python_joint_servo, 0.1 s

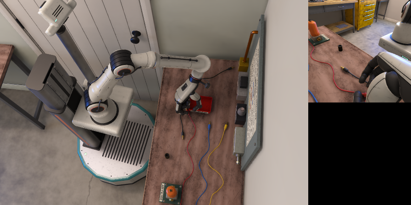R joints -29 29 94 -60 108 159, 553 102 66, 36 -34 -87, -82 -56 -12, 12, tips 25 43 155, 25 90 157, 9 62 105, -14 57 94, -31 55 85. Torso joints 458. Base. Camera 727 -517 1739, -21 34 -92, 95 29 -11
arm.servo_j([-0.506, 0.506, 1.634, -1.048, 1.892, 2.772])
arm.gripper.move(0.012)
arm.move_thumb(0.025, 0.043, 0.155)
arm.move_index(0.025, 0.090, 0.157)
arm.move_middle(0.009, 0.062, 0.105)
arm.move_ring(-0.014, 0.057, 0.094)
arm.move_little(-0.031, 0.055, 0.085)
torso.move(0.458)
base.move(0.000, 0.000, 0.000)

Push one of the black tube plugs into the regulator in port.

arm.servo_j([-0.445, 0.538, 1.630, -1.062, 1.977, 2.796])
arm.move_index(0.025, 0.091, 0.157)
arm.move_ring(-0.015, 0.057, 0.094)
arm.move_little(-0.029, 0.055, 0.085)
